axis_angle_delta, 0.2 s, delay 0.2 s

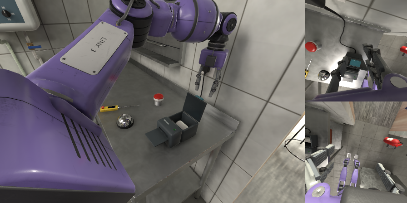R 608 9 325, 0 0 -100, 0 -100 0, 128. L 653 407 207, -4 0 -100, 46 -89 -2, 53. Camera 172 75 491, 44 71 -56, 85 -53 0

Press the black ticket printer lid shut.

right position: 0.0 0.0 0.0
left position: -0.2 0.0 -0.3; rotation: -0.61 -0.79 -0.12 0.3
